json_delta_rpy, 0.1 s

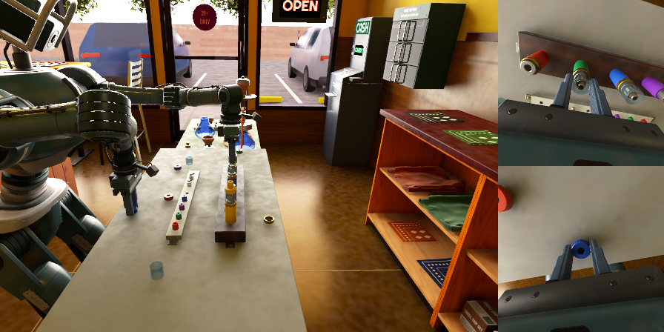R 267 -45 18, 0 0 -100, 0 -100 0, 29. L 565 117 119, 2 0 -100, 1 -100 0, 27. Base. Camera 591 -853 506, 3 92 -40, 100 -3 2

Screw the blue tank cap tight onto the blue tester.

{"right": {"grip": 0.17}, "left": {"position": {"x": -0.1, "y": 0.0, "z": 0.0}, "rotation": {"roll": -0.1, "pitch": -0.3, "yaw": 0.0}, "grip": 0.38}}
